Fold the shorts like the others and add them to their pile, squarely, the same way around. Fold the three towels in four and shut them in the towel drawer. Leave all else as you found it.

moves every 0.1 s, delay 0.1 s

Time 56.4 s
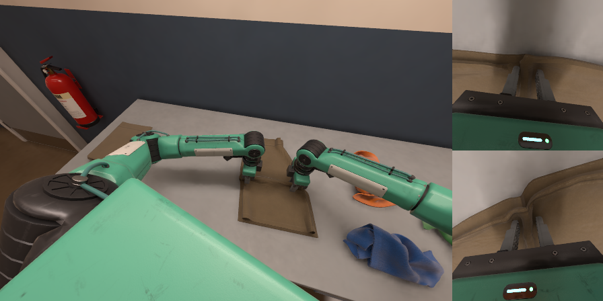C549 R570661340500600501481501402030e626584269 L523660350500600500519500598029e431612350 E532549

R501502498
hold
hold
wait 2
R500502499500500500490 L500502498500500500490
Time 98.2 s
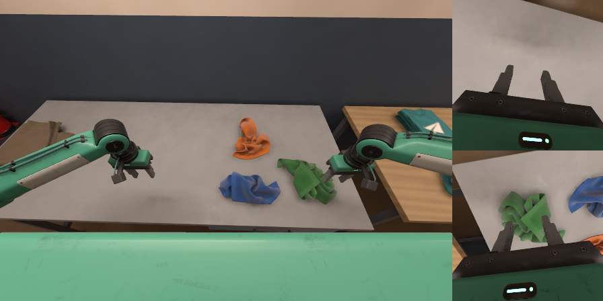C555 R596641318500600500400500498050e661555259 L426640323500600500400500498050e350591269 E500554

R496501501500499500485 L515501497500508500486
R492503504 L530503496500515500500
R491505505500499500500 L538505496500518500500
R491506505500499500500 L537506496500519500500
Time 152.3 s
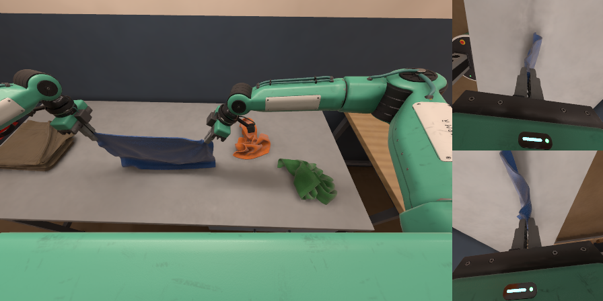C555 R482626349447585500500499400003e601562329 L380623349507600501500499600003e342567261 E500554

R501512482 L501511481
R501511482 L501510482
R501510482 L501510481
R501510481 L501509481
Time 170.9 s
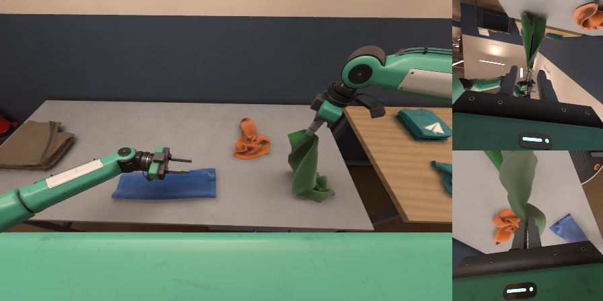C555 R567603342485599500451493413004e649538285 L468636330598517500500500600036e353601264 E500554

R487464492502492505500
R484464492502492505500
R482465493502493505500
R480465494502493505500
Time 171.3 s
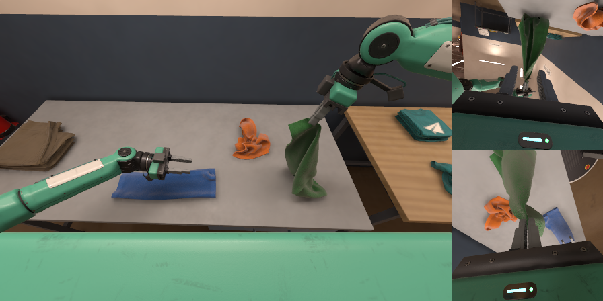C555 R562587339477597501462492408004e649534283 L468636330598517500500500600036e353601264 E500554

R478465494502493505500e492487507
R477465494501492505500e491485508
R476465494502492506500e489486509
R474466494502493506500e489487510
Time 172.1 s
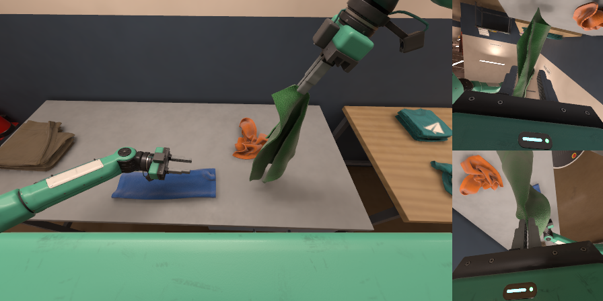C555 R542558335463593500483493402004e641523289 L468636330598517500500500600036e353601264 E500554

hold
hold
hold
hold
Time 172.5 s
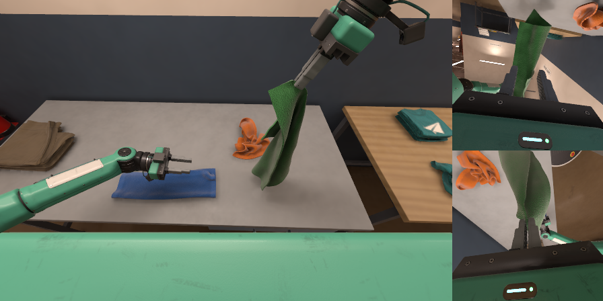C555 R540556335462593499484493401004e640522290 L468636330598517500500500600036e353601264 E500554

hold
hold
hold
hold
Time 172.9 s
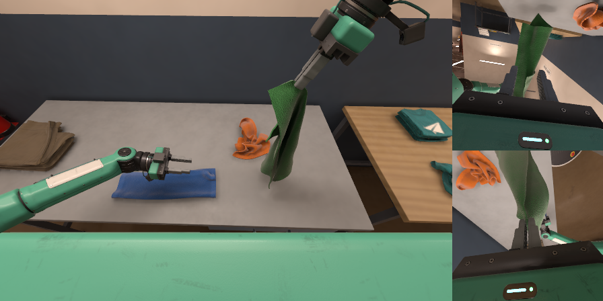C555 R540556335462593499484493401004e641522290 L468636330598517500500500600036e353601264 E500554

hold
hold
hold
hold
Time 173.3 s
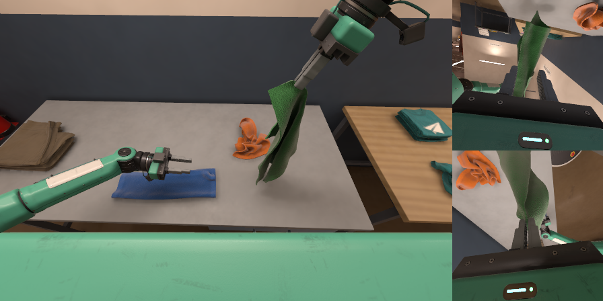C555 R540556335462593499484493401004e640522290 L468636330598517500500500600036e353601264 E500554

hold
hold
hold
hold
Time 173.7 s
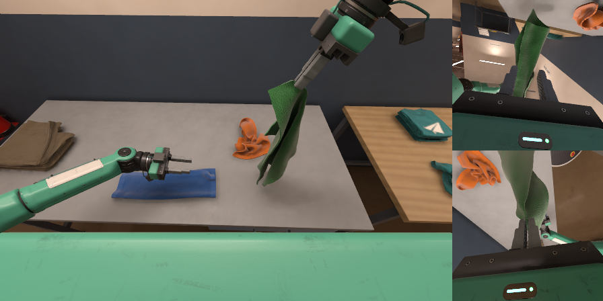C555 R540556335462593499484493401004e640522290 L468636330598517500500500600036e353601264 E500554

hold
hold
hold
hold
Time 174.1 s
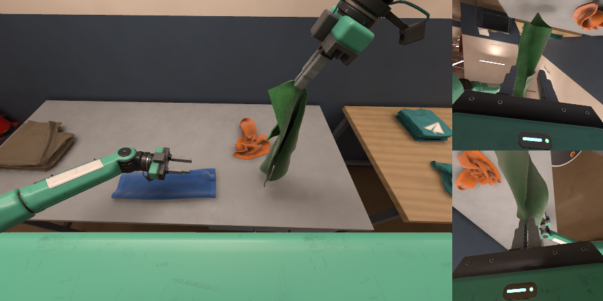C555 R540556335462593499484493401004e640522290 L468636330598517500500500600036e353601264 E500554

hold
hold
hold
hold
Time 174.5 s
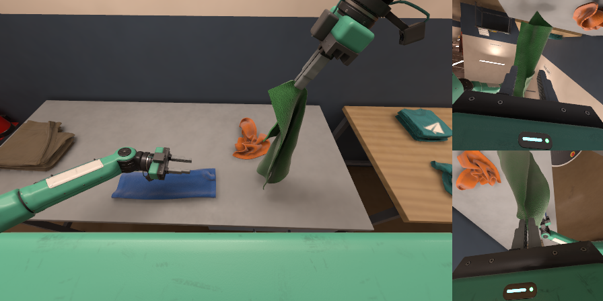C555 R540556335462593499484493401004e640522290 L468636330598517500500500600036e353601264 E500554

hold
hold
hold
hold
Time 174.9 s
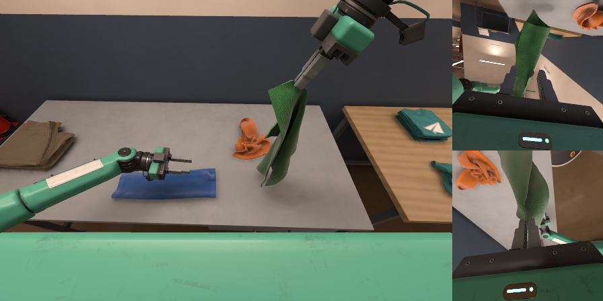C555 R540556335462593499484493401004e640522290 L468636330598517500500500600036e353601264 E500554

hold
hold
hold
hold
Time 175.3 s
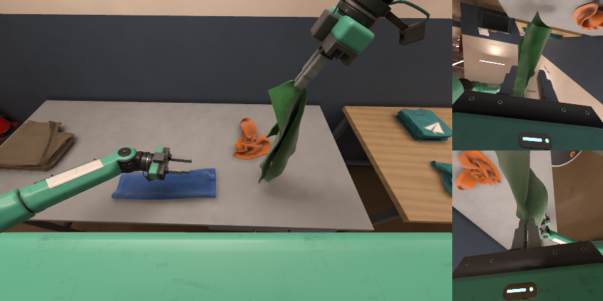C555 R540556335462593499484493401004e640522290 L468636330598517500500500600036e353601264 E500554

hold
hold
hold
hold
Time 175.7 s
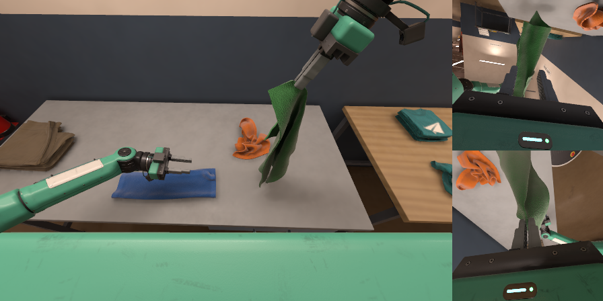C555 R540556335462593499484493401004e640522290 L468636330598517500500500600036e353601264 E500554

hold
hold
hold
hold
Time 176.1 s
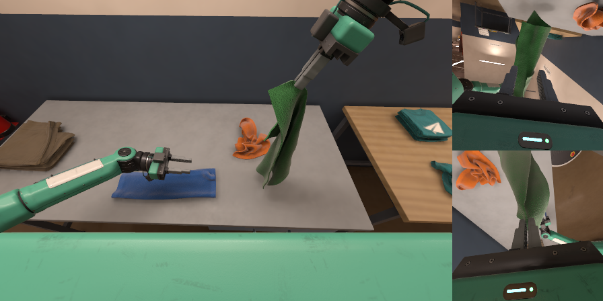C555 R540556335462593499484493401004e640522290 L468636330598517500500500600036e353601264 E500554

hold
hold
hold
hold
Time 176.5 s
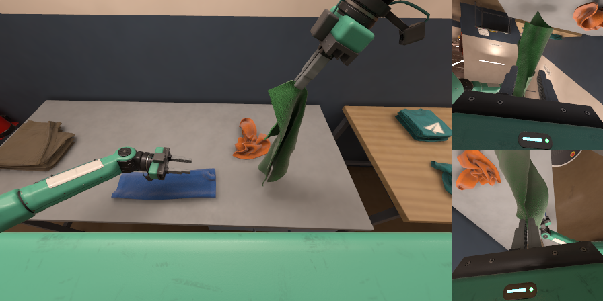C555 R540556335462593499484493401004e640522290 L468636330598517500500500600036e353601264 E500554

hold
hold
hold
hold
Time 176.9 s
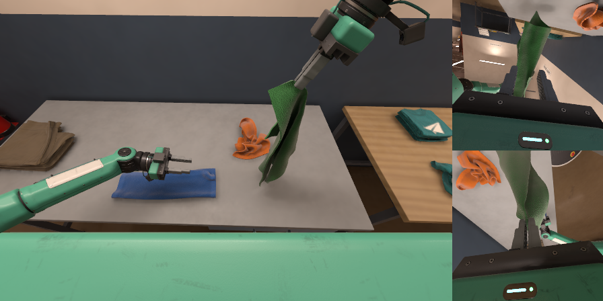C555 R540556335462593499484493401004e640522290 L468636330598517500500500600036e353601264 E500554

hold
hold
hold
L506481499500500500509
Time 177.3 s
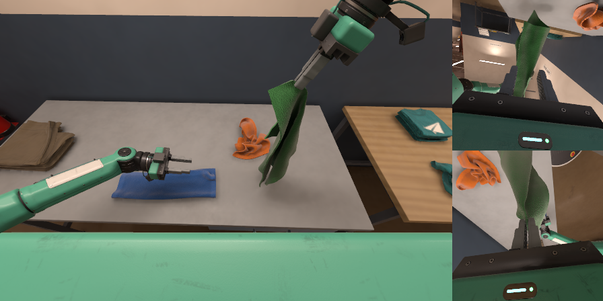C555 R540556335462593499484493401004e640522290 L468636330598517500500500600036e353601264 E500554

L513464500
R501499498 L516456500
L517457500e499487514
L518458500e500486517
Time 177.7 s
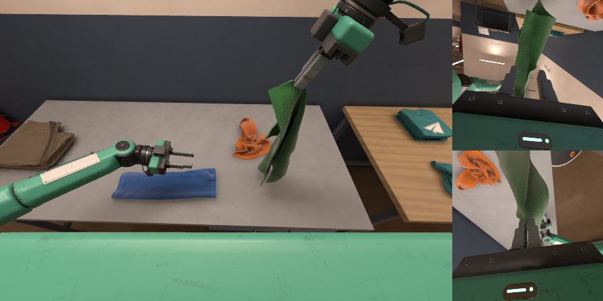C555 R540556335462593499484493401004e641522290 L472624331598518500500500600036e352598267 E500554

L518459500e501488517
L518459500e503489518
L519459500e504489520
L521459500e506488523
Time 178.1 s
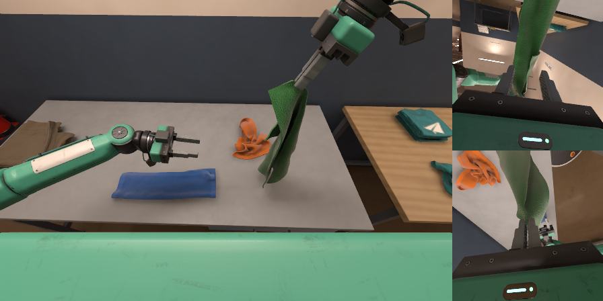C555 R540557335462593499484493401004e641522290 L480606331598518500500500600045e353592274 E500554

L521460500e507487524
L521461500
L522461500
L523462500
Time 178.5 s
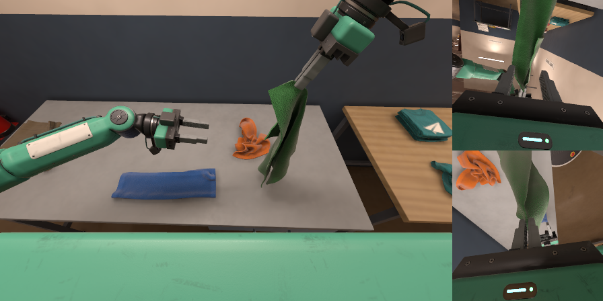C555 R540557335462593499484493401004e640522290 L490587331598517500500500600045e356584286 E500554

L524462500e512477529
L525462500e514474530
L526462500
L527464500500499500500
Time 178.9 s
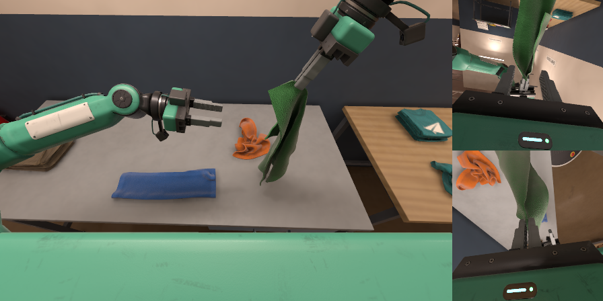C555 R540557335462593499484493401004e640522290 L500571332599517500500500600045e362574299 E500554

L525466500
L516479500
L505492499
hold
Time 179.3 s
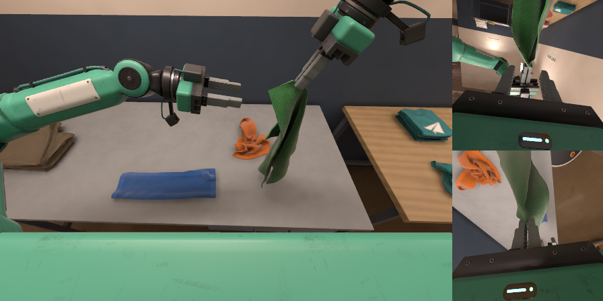C555 R540557335462593499484493401004e640522290 L509560333598517500500500600045e367566306 E500554

hold
hold
hold
hold
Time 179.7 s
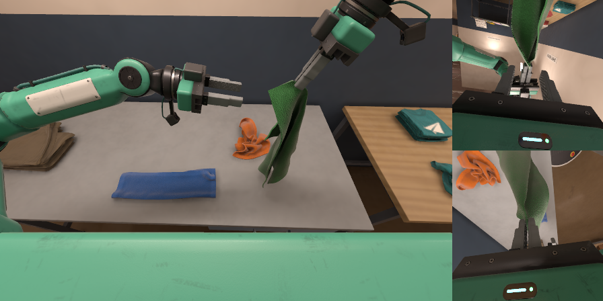C555 R540556335462593499484493401004e641522290 L509560333599517500500500600045e367566306 E500554

hold
hold
hold
hold
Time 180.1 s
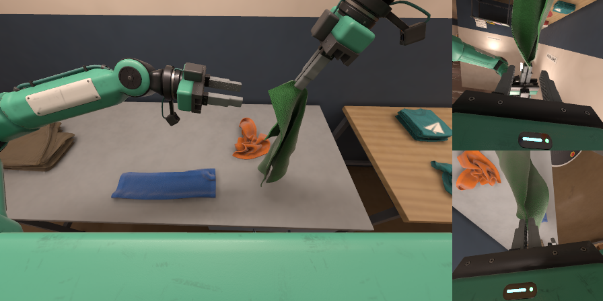C555 R540557335462593499484493401004e640522290 L509560333599517500500500600045e367566306 E500554

hold
hold
hold
hold
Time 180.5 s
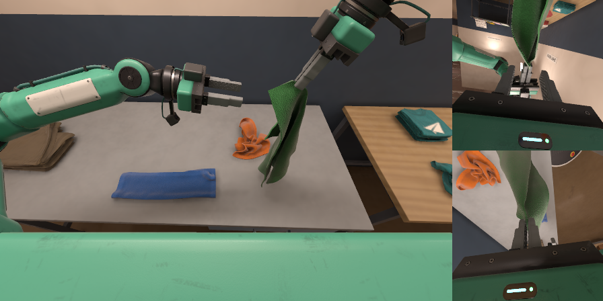C555 R540557335462593499484493401004e640522290 L509560333599517500500500600045e367566306 E500554

hold
L510500499500500500487
L520502499
L525503499e521489519
L525502500
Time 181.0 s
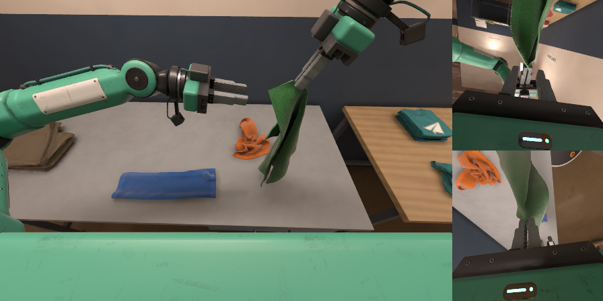C555 R540556335462593499484493401004e641522290 L513560333599517500500500600032e370565309 E500554

L524502499501500501500
R499499498 L523502498
L523502499
L522502499
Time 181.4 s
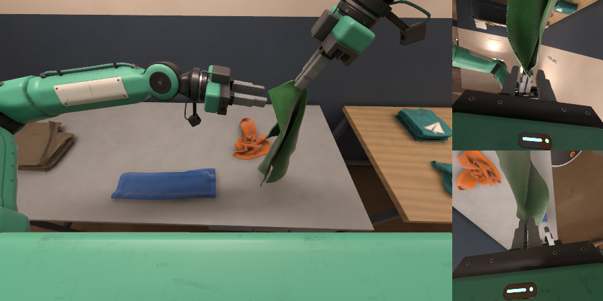C555 R540557335462593499484493401004e640522290 L523562333598518500500500600032e378558316 E500554

L513501499
L504500499500500500500
L499499498
hold
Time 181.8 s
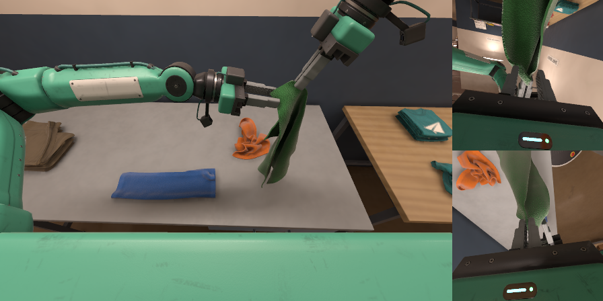C555 R540557335462593499484493401004e640522290 L530563333598518500500500600032e383555320 E500554

hold
hold
hold
L499499498
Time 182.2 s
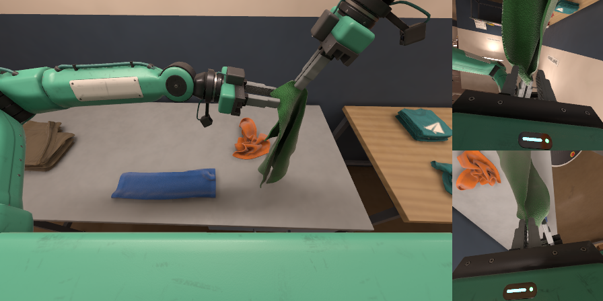C555 R540557335462593499484493401004e640522290 L530562333598518500500500600032e384555320 E500554

hold
hold
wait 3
L500499498500500500468
hold
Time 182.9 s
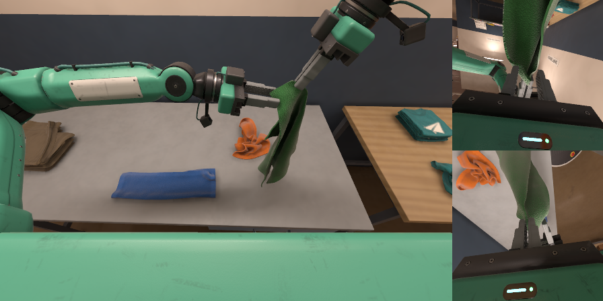C555 R540557335462593499484493401004e640522290 L529562333598518500500500600032e383555320 E500554

hold
hold
hold
hold
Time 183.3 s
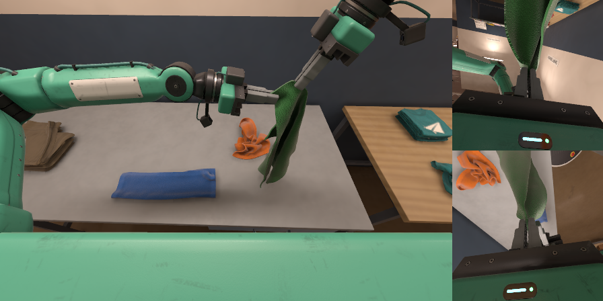C555 R540557335462593499484493401004e640522290 L530562333598518500500500600003e384555320 E500554

hold
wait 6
R499499499500500500532
hold
hold
